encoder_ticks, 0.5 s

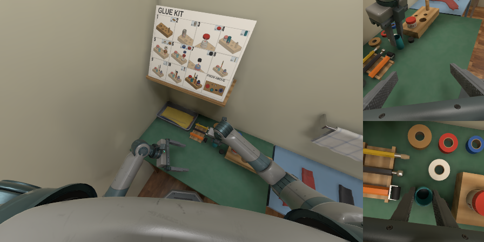R joints 21 27 -47 111 20 -100 73, 514 -186 46, 23 -10 -97, -39 -92 0, 40. L joints -10 14 -17 128 50 -82 -49, 364 14 119, 15 -75 -65, -98 -19 0, 127. Torso joints 855. Base. Head 6 54. Camera 126 7 800, 58 6 -81, 10 -100 0
2293,2355,1511,3309,2278,914,2875,40,1933,2205,1854,3501,2616,1120,1486,127,855,0,0,2048,2113,2666

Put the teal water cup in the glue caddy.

2291,2358,1512,3315,2276,912,2876,37,1933,2205,1854,3501,2616,1120,1486,127,855,0,0,2048,2113,2666
